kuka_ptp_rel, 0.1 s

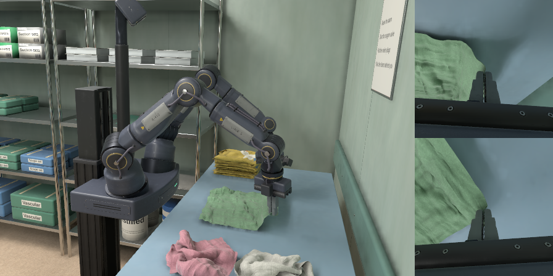R joints -21 54 -35 70 19 58 -77, 608 -179 915, 8 15 -99, 91 -42 1, 2. L joints -32 51 -43 86 47 47 74, 581 91 921, 22 -36 -91, 96 23 14, 2. Torso joints 513. Base. Camera 664 -1243 1409, -25 94 -24, 96 27 3

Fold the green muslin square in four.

R: PTP_REL {A1 -0.03, A2 -2.77, A3 0.94, A4 3.15, A5 -0.40, A6 -1.39, A7 -3.35}
R: GRIP(3.9)
L: PTP_REL {A1 -0.45, A2 -1.71, A3 0.27, A4 1.56, A5 -0.95, A6 0.15, A7 -2.16}
L: GRIP(3.5)
